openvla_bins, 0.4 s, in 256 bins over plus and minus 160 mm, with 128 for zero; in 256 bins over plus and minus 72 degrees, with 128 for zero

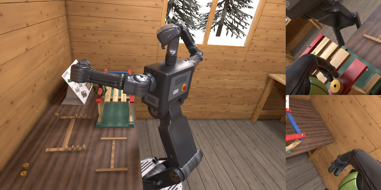R 194 -399 1480, -7 87 48, -58 -43 69, 34, tips 15 22 125, 24 71 126, 6 72 126, -10 40 66, -22 39 60. L -311 -13 1243, -8 87 49, -98 -16 12, 30, tips 15 -24 124, 24 -69 125, 6 -70 126, -10 -40 64, -21 -40 59. Base. Camera 831, 7 -87 -48

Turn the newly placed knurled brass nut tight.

128 128 128 128 128 128 92 128 128 128 128 128 128 128 128 128 128 128 128 128 128 128 129 128 128 134 55 87 81 128 128 128 128 128 128 128 128 128 128 128 129 128 128 128 128 128 128
